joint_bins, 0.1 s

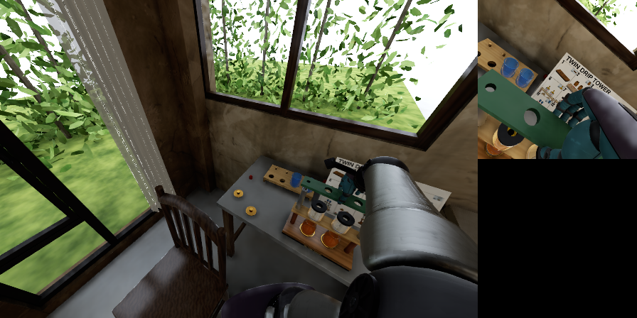R joints 29 -11 -19 117 5 36 -11, 335 -270 1082, 3 2 -100, 76 -65 1, 46, tips 16 16 124, 22 77 125, 5 77 125, -12 77 121, -27 73 109. Torso joints 630. Base. Camera 26 141 1529, 78 -11 -62, -14 -99 0

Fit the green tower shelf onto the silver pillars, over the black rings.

128 129 129 127 127 129 129 82 128 128 128 128 128 128 128 128 128 128 128 128 128 128 128 128 128 128 128
